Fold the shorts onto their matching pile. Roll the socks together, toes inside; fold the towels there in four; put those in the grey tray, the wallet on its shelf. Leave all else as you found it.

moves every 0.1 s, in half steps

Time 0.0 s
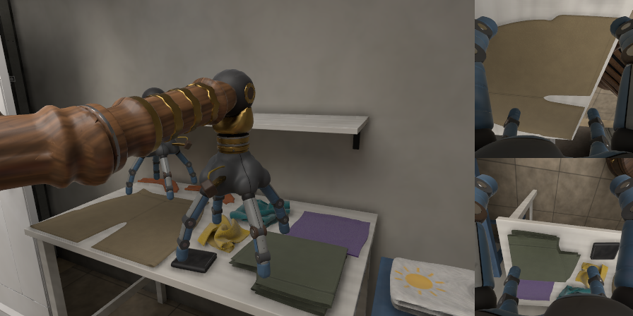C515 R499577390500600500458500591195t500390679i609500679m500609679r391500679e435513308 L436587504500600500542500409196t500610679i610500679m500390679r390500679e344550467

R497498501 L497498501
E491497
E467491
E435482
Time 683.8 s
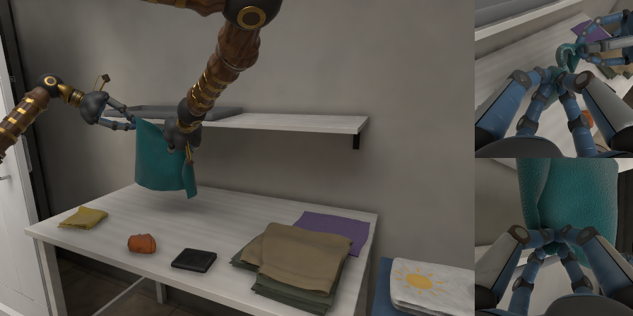C515 R447557528466549580422438504005t500490677i510500677m498515678r480499678e507468390 L404537537583551522556428458002t500510680i513497681m502489680r489503682e299561450

R482522517509478504500 L494452501495502507500
R482520517508480502500 L494454501494502506500
R484516513507484501500 L493460499496504505500
R485512510505488502500 L493470499497502504500
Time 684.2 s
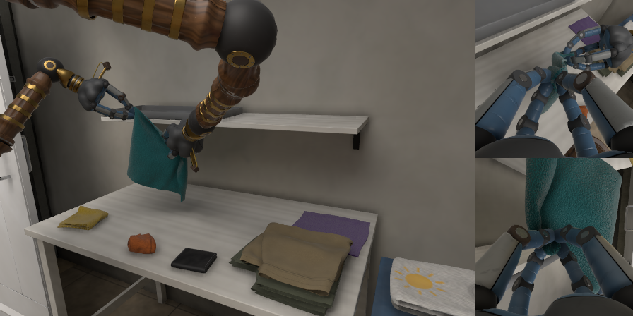C515 R443562531453543577424436489005t500490677i510501677m498515678r480499678e504483388 L403528537581556518558429460002t500510680i513497681m502489680r489503682e300558461

R489508508504490503500 L496478500497502504500
R493504504e491528505
hold
L496498497
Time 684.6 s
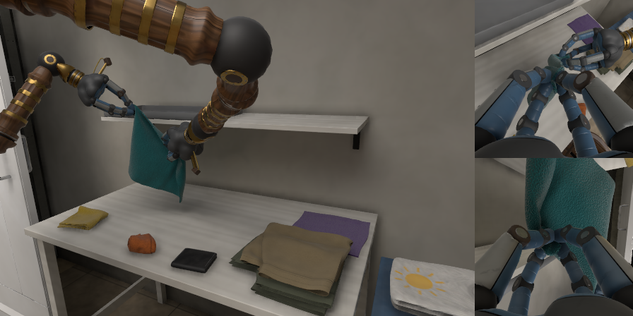C515 R442564532449542575425436485005t500490677i510501677m498515678r480499678e503489388 L403526537580558517559430460002t500510680i513497681m502489680r489503682e301557465

hold
hold
hold
R496498500 L496498500
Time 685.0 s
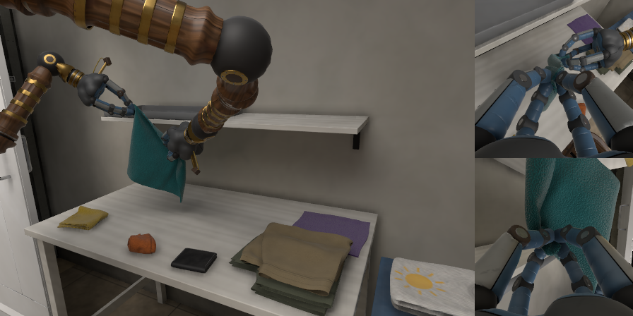C515 R442563532449542575425436485005t500490677i510501677m498515678r480499678e503489388 L403525537580558517559430460002t500510680i513497681m502489680r489503682e301557465

R494498501 L494498501
hold
hold
hold
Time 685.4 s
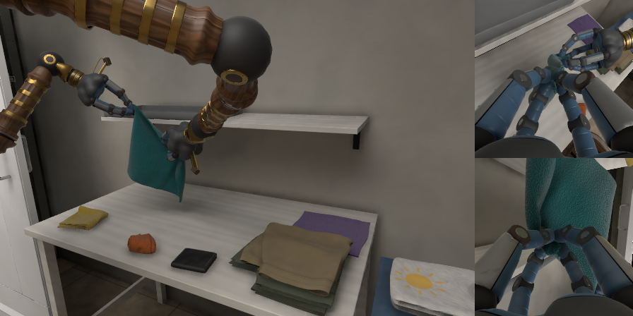C515 R441563533449542575425436485005t500490677i510501677m498515678r480499678e503489389 L403525537580558517559430460002t500510680i513497681m502489680r489503682e301557465

Rt500510493i482499488m502482488r521501488
Rt500501497i494499494m502492494r511501493
Rt500486501i512499500m502508499r496501499
Rt500482502i522500502m502517502r488501501
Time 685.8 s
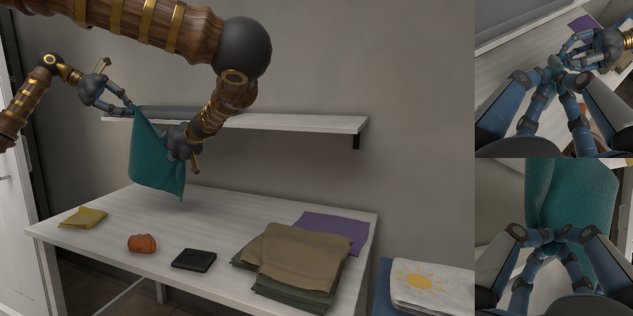C515 R441563533449542575425436485007t500488676i511500677m498515677r479499678e503489389 L403525537580558517559430460002t500510680i513497681m502489680r489503682e301557465

Rt500478503i523500502m502519502r487502501
Rt500484502i515500502m501514502r489501501
Rt500494501i505500501m500505501r496500501
Rt500501500
